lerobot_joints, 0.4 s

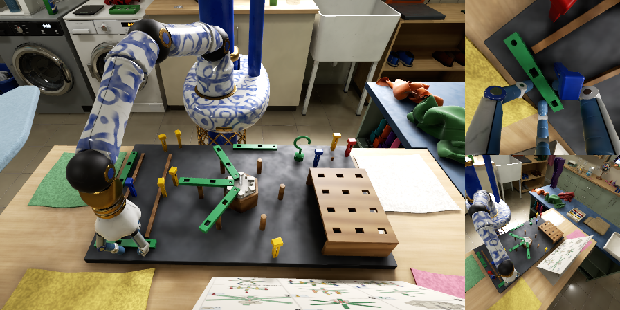R joints 23 64 19 53 -19 65 -126, 662 -161 33, 0 0 -100, -49 87 0, 38, tips 0 -27 147, 23 14 147, -23 14 146. Torso joints 532. Base. Camera 966 90 614, -73 -2 -69, -2 100 -1
{"j1.pos": 23.3, "j2.pos": 64.1, "j3.pos": 18.9, "j4.pos": 53.0, "j5.pos": -18.5, "j6.pos": 65.4, "j7.pos": -126.3, "grip.pos": 26, "thumb_x.pos": 0.0, "thumb_y.pos": -26.5, "thumb_z.pos": 146.9, "index_x.pos": 23.5, "index_y.pos": 13.6, "index_z.pos": 146.6, "middle_x.pos": -23.0, "middle_y.pos": 13.6, "middle_z.pos": 146.4, "t1.pos": 532.3, "forward.pos": 0.0, "left.pos": 0.0, "turn_left.pos": 0.0}

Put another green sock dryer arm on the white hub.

{"j1.pos": 23.3, "j2.pos": 64.2, "j3.pos": 18.9, "j4.pos": 53.0, "j5.pos": -18.5, "j6.pos": 65.1, "j7.pos": -126.2, "grip.pos": 22, "thumb_x.pos": 0.0, "thumb_y.pos": -22.1, "thumb_z.pos": 146.7, "index_x.pos": 20.4, "index_y.pos": 12.2, "index_z.pos": 146.5, "middle_x.pos": -20.0, "middle_y.pos": 12.1, "middle_z.pos": 146.4, "t1.pos": 532.3, "forward.pos": -0.1, "left.pos": 0.0, "turn_left.pos": 0.0}
